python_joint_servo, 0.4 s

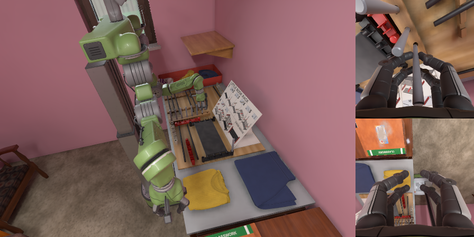R joints 85 15 88 13 116 153 -149, 127 -689 387, 0 0 -100, -100 0 0, 23, tips 18 -20 147, 18 19 147, -18 19 147, -18 -20 146. L joints -10 -2 4 103 144 117 32, 456 113 100, 16 -9 -98, 49 87 0, 6, tips 18 13 146, 18 -10 146, -18 -5 145, -18 5 145. Torso joints 830. Base. Camera 182 -925 952, 4 75 -66, 98 -16 -13
right.servo_j([1.477, 0.254, 1.531, 0.220, 2.018, 2.667, -2.598])
right.gripper.move(0.023)
right.move_thumb(0.018, -0.020, 0.147)
right.move_index(0.018, 0.019, 0.147)
right.move_middle(-0.018, 0.019, 0.147)
right.move_ring(-0.018, -0.020, 0.146)
left.servo_j([-0.176, -0.029, 0.063, 1.805, 2.518, 2.047, 0.560])
left.gripper.move(0.006)
left.move_thumb(0.018, 0.013, 0.146)
left.move_index(0.018, -0.010, 0.146)
left.move_middle(-0.018, -0.005, 0.145)
left.move_ring(-0.018, 0.005, 0.145)
torso.move(0.830)
base.move(0.000, 0.000, 0.000)

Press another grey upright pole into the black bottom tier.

right.servo_j([1.476, 0.255, 1.529, 0.220, 2.019, 2.667, -2.597])
right.move_index(0.018, 0.020, 0.147)
left.servo_j([-0.355, -0.038, 0.159, 1.878, 2.337, 2.295, 0.588])
left.gripper.move(0.000)
left.move_thumb(0.018, 0.000, 0.140)
left.move_index(0.018, 0.010, 0.137)
left.move_middle(-0.018, 0.012, 0.136)
left.move_ring(-0.018, -0.012, 0.136)
